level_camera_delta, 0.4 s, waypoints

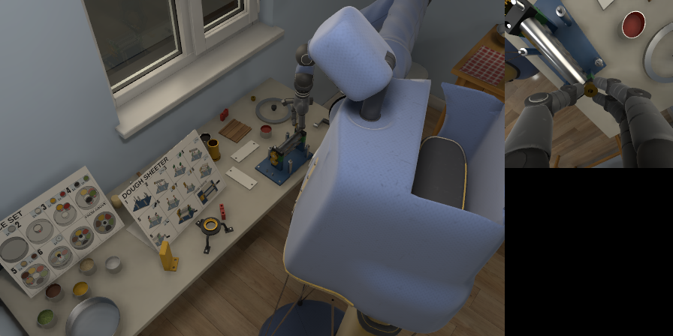R 209 1366 1394, -1 100 1, -10 -1 100, 13, tips 0 -19 176, 15 17 178, -15 17 177. Base. Camera 1523, 0 77 64, 100 0 0

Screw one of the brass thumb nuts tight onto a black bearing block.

R501500501500467500506t500496500i500504500m500504500 B500500500
